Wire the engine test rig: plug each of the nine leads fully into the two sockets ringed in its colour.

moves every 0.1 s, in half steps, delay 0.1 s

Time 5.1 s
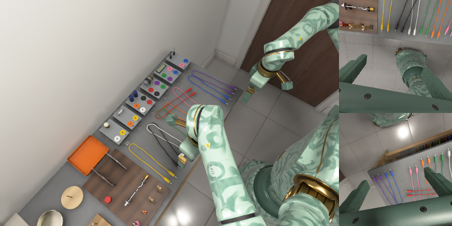C563 R583677357500600500432500427110e642622400 L521663293500600500569500573110e542610224

hold
L502498499
R501498504501506502500
R500498510503514503500
R501498517503524503500
R500496523502532506500
R501494530505542509500 L500500500
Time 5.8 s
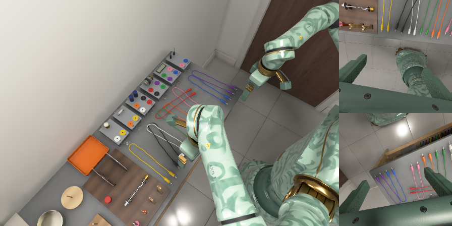C563 R583677359498600501424500435110e643622401 L521662293500600500569500573110e542610224

R500494536503550510500
R501494543503558513500
R504494546504564515500
R504492550503570516500e536494512
R505492555499576518500
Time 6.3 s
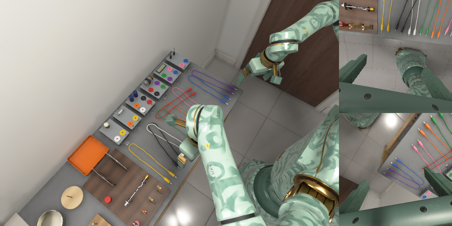C563 R583675369490599507403491479110e650623405 L521663293500600500569500573110e542610224

R508490555499580521500
R511490558499582524500e544502516
R512490560496586527500e547500514
R514488558493586529500e547504514
R515488557491586530500e547508514
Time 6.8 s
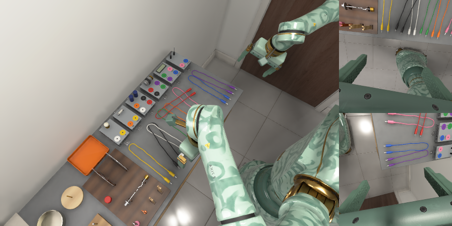C563 R585673385478596518419472552110e662623409 L521663293500600500569500573110e542610224

R517488556489584532500e546508512
R518490555488582533500e544510511
R520490551485578533500e545508508
R519490546485574533500e541508506
R519490543487570531500e539506504
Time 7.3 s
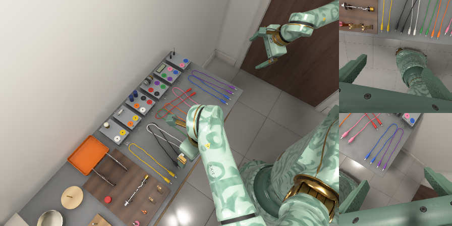C563 R590670402467590529498468595110e677626412 L521663293500600500569500573110e542610224

R519490539487564531500e535512505
R518492535485558530500e532514505
R517494530487550526500e528510503
R516494526489544524500e526506500
R513494520491536520500e523504500
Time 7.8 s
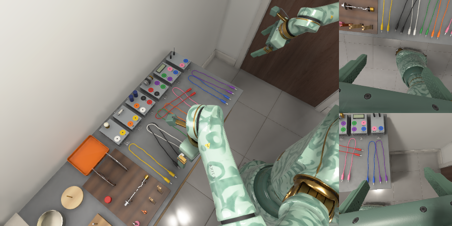C563 R595668411462585537551486585110e684628413 L521663293500600500569500573110e542610224

R510494515493528516500e516504500
R509496511494520512500e510504500
R505500506497512505500
hold
hold
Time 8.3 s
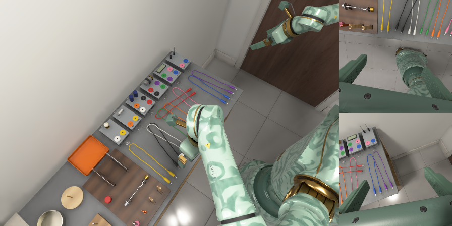C563 R597667415460582541571500570110e689629413 L521663293500600500569500573110e542610224

R502498499500500500500
hold
hold
hold
R500502500e498510504 L500502500
R500514500e490544516 L500512500e500508503
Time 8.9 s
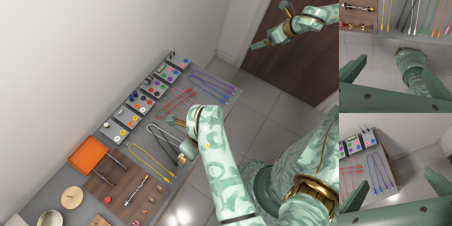C563 R597667415460582541571500570110e688630413 L521663293500600500569500573110e542610224

R498526501e484574525 L501524502e496524501
R500528503e483578524 L500526503e489538499
R502516499e485560517 L502516499e489534496
R503500497e490532510 Le493516495
hold
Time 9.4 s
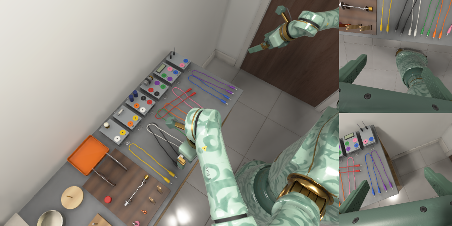C563 R597672415460582541571500570110e685645418 L521668293500600500569500573110e540616224

L502498499
hold
hold
B501502500
B504508500
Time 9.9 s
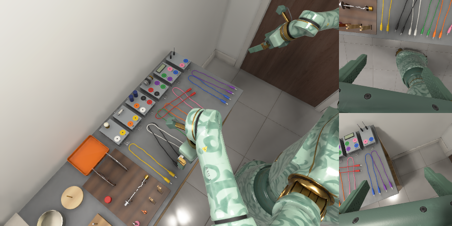C563 R597672415460582541571500570110e685646419 L521668293500600500569500573110e540617224

B508518501
B512527501
B515535501
B518542501
B521548502
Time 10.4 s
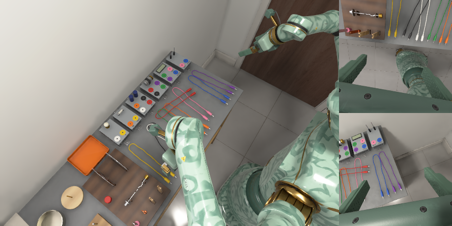C563 R583672409460582541571500570110e673646414 L507668287500600500569500573110e529617219

B523552502
R497500497 B524556502
B525558502
B525557502
B524555502
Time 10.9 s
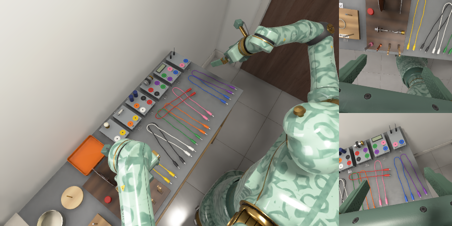C563 R552672396460582540571500571110e643646401 L477668272500600500568500573110e500617205

B523552502
B521547502
B518541501
B515534501
B511526501
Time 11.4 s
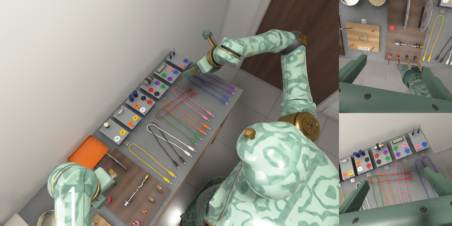C563 R525672384460582540570500571110e614646390 L451668260500600500568500574110e473617192

B508517501
B504508500
hold
hold
hold
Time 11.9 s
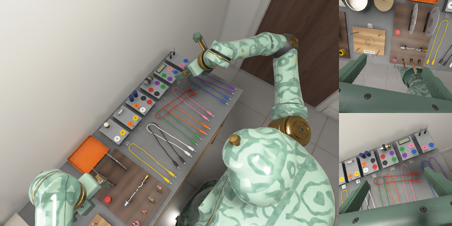C563 R519672381459582540570500571110e606646386 L445668258500600500567500574110e465617189

hold
hold
hold
R503518507490494490460
R505542516481484479460
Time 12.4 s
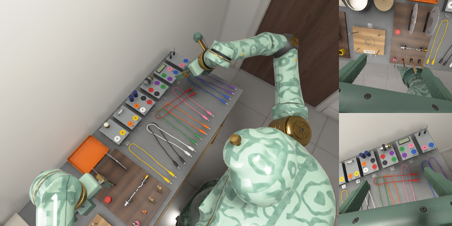C563 R519673382461584537569500573089e606647386 L445667257500600500567500574110e465617189

R509558524477472472460
R511566527477462468460
R510566525479456468468
R509564524483452470500
R509560521490448472500
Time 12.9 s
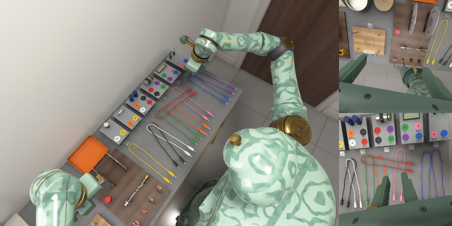C563 R521689388478597510543500590023e605651387 L445668258500600500567500574110e465617189

R509558521493446472500
R509556521496446473500
R508556519497446474500
R507556518503446475500
R505556516504446473500
